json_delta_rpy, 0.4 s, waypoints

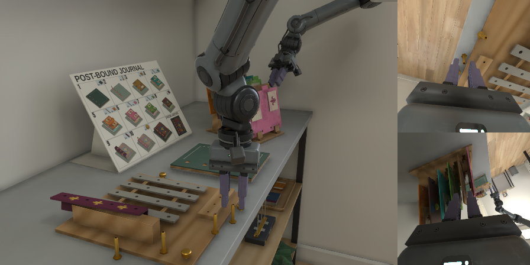R 382 -376 998, 12 77 -63, -93 32 21, 19. L 295 359 868, 0 0 -100, 98 17 0, 24. Base. Camera 87 997 1220, 39 -87 -29, -91 -41 -1

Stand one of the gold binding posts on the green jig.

{"right": {"position": {"x": 0.4, "y": -0.8, "z": 0.0}, "rotation": {"roll": -0.1, "pitch": 0.0, "yaw": 0.0}}, "left": {"position": {"x": 0.0, "y": -0.2, "z": -13.3}}}
